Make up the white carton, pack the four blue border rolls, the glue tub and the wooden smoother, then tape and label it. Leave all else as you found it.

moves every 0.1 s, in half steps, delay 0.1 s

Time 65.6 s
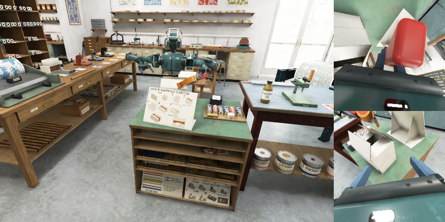C526 R457629732560548436427500431109e382607830 L566624673450570449506443418022e624615764

R598486495499486498500e521460435 L460422524481528477500
R600492488499486498500e528452428 L444428524481528477500
R600496485500488500500e537450423 L430432526481528477500
R598498482500490500500e547450423 L424438525481528477500
R598498482500490500500 L420440526481528477500
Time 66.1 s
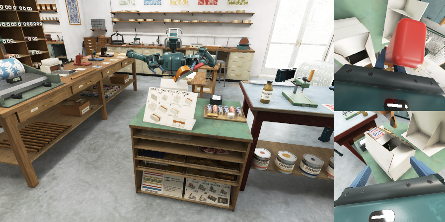C526 R485627729568548444436500423109e392594809 L550606679454573449469433432022e615605758

R598498482498490501500 L419440525481528477500
R599496481498490501500 L417440526481530477500
R597498475500492500500 L418440528481530477500e448454489
R592498469500494500500 L420440526479528478500e443450491
R584498460 L420440526480528480500e438456492
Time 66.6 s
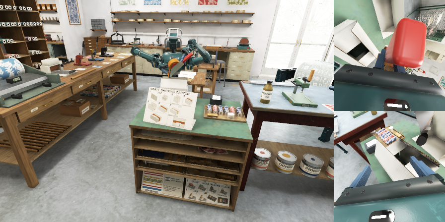C526 R512627723572549451443500418109e411584790 L528590686458575448437435458022e600592753

R578498447500500500500 L417442526482528479500e431454496
R572500433500502500500 L416450525481528477500
R565500426500506500500 L416462525481526477500
R562500421501508502500 L412478523483524480500
R555500426 L410494521484524482500
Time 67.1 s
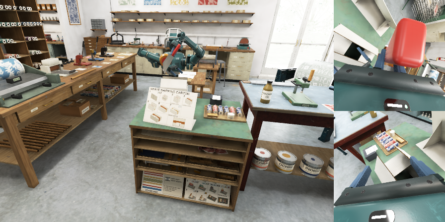C526 R533627706570550449441500419109e432587775 L504579693462575446416448487022e579581753

R533500453500504500500 L405512521484524482500
R507500481 L403524519484522482500
L405526521486522483500
R496498498 L413524519487520485500
L447516511492512491500
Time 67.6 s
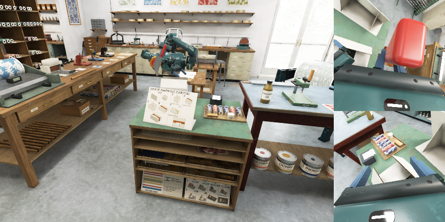C526 R537627699570550448440501420109e438590771 L478585698464575444407465512022e560579754

L483504504
L501496502
hold
hold
R498532501498506501490 L498502501500500500500
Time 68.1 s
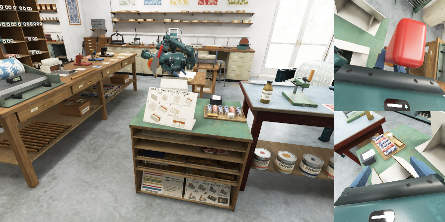C526 R537627699569550448440500420109e438590771 L476586699464574443407466514022e558580754

R498562504497510500500 L497508505499500498500
R500562506499510498500e524478503 L492518509498500494500
R498546504499510498500e505512493 L488526513498500488500
R498540501500512497490 L482532516498500486500
R499538498499514496484 L480540517497500484500
